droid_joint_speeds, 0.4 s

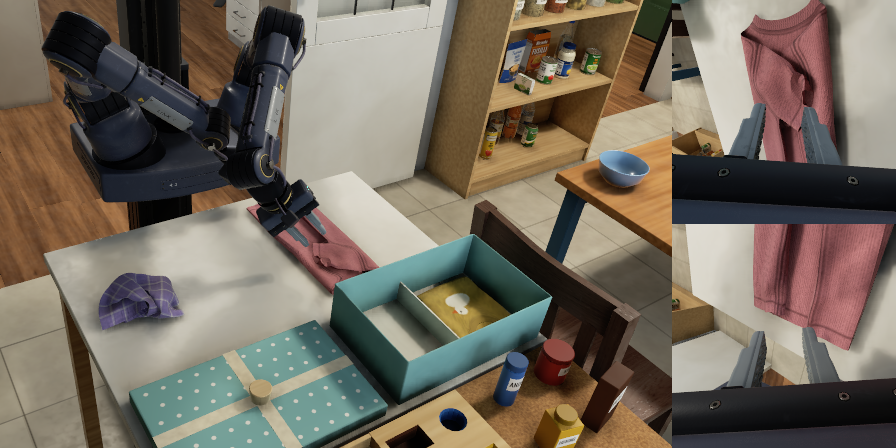R joints 2 47 37 122 -32 16 39, 322 86 75, -7 61 -79, 26 -76 -60, 33. L joints -32 64 -5 67 -47 82 35, 556 71 96, 9 60 -79, -20 -77 -61, 33. Torso joints 463. Base. Camera 1499 -562 945, -66 48 -58, 53 84 10

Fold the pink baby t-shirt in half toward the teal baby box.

[0.11, -0.04, 0.18, -0.04, -0.16, 0.33, -0.29, 0.68, 0.15, -0.45, 0.10, 0.55, -0.11, -0.39, -0.38, 0.67, 0.000, 0.000, 0.000, 0.000]
